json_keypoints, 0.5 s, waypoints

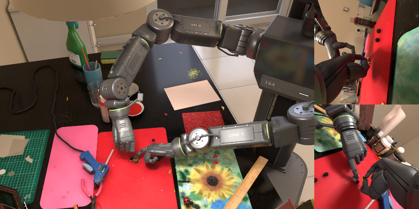R 580 -363 816, 0 0 -100, 66 75 0, 0, tips 14 29 90, 15 47 92, 5 37 60, -9 34 52, -18 33 48. L 585 -291 772, 61 -20 -77, -4 96 -28, 0, tips 28 -65 79, 24 -92 102, 5 -34 54, -8 -32 49, -19 -31 46. Camera 1023 40 1564, -61 -40 -68, -54 84 -2
{"right": {"points": [580.0, -363.4, 936.2, 573.2, -370.9, 816.2, 586.5, -355.8, 816.2], "thumb": [14.4, 29.0, 90.4], "index": [15.5, 46.8, 91.6], "middle": [5.2, 36.7, 59.6], "ring": [-8.5, 34.1, 52.4], "little": [-17.6, 33.2, 47.8]}, "left": {"points": [512.2, -267.1, 863.8, 584.8, -281.7, 768.8, 585.6, -300.8, 774.4], "thumb": [27.8, -65.3, 79.4], "index": [24.0, -92.5, 101.7], "middle": [4.6, -33.7, 53.6], "ring": [-8.1, -31.6, 49.0], "little": [-18.7, -31.3, 45.7]}}

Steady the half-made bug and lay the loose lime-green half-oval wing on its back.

{"right": {"points": [580.3, -363.6, 936.0, 573.4, -371.1, 816.0, 586.8, -356.0, 816.0], "thumb": [14.5, 30.2, 89.7], "index": [15.5, 45.0, 90.6], "middle": [5.2, 36.8, 59.8], "ring": [-8.6, 34.2, 51.7], "little": [-17.2, 33.2, 47.9]}, "left": {"points": [504.8, -258.3, 862.9, 577.4, -272.1, 767.8, 578.4, -291.3, 773.5], "thumb": [27.8, -65.2, 79.3], "index": [24.3, -92.0, 101.9], "middle": [4.6, -34.1, 53.2], "ring": [-8.0, -32.1, 49.6], "little": [-18.2, -31.6, 46.1]}}
